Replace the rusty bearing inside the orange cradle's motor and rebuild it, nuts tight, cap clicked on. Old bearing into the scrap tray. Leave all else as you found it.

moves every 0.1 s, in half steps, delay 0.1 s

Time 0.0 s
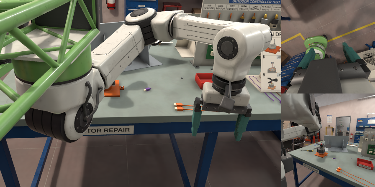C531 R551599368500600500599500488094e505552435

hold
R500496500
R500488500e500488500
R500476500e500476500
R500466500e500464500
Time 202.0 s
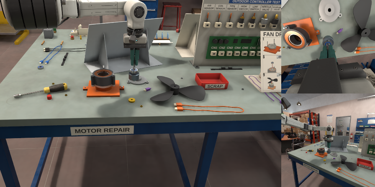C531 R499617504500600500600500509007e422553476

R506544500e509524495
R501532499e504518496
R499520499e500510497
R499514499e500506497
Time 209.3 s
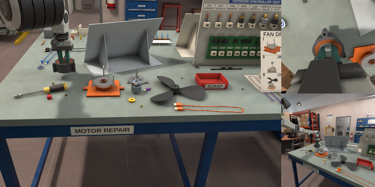C531 R409635537501600500600499510022e390558459

R501530499
R503518500
R501510499
R501502499
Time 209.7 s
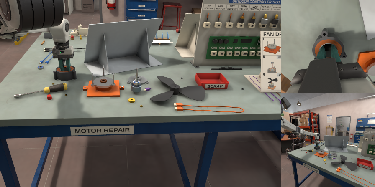C531 R409642537500600500600500510022e392560460

hold
hold
hold
hold
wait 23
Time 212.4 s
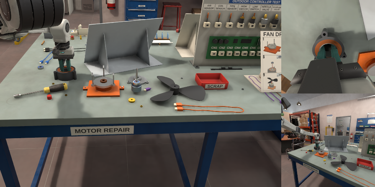C531 R410642537500600500600500510022e392560460

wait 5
R500502500500500500490
R500502500500500500490
R500502500500500500490
hold
hold
R500502500499500501497
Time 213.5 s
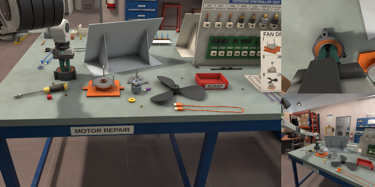C531 R409643537500600500600500510012e392561460

R500498500
R500490500500500500500
R500478500
R500466500
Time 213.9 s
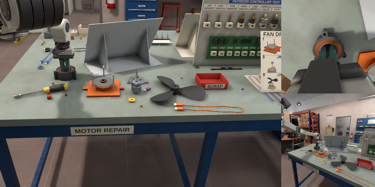C531 R410642537500600500600500510014e392560460

R500456500500500500530
R501438499
R504418499e475456497
R510406493e473448498
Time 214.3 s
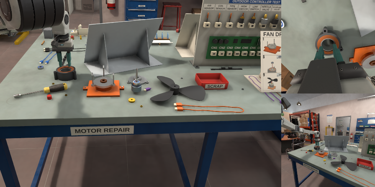C531 R410628537500600500600500510041e387553459

R520400489e475448494
R533400482e479452495
R544406477e484454498
R557420467e490460501
